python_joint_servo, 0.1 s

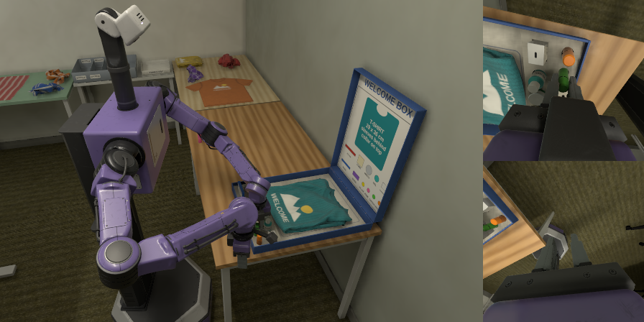R joints 54 76 115 117 46 102 13, 430 -335 202, 0 0 -100, -10 -99 0, 30. L joints 56 -3 102 61 23 101 135, 487 -81 74, 0 0 -100, -97 -24 0, 21. Torso joints 816. Base. Camera 428 -966 1056, 0 80 -59, 100 0 0
right.servo_j([0.943, 1.334, 2.012, 2.041, 0.807, 1.787, 0.231])
right.gripper.move(0.030)
left.servo_j([0.973, -0.055, 1.773, 1.059, 0.397, 1.762, 2.351])
left.gripper.move(0.021)
torso.move(0.816)
base.move(0.000, 0.000, 0.000)

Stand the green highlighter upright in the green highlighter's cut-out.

left.servo_j([0.957, -0.066, 1.773, 1.030, 0.394, 1.736, 2.351])
left.gripper.move(0.018)
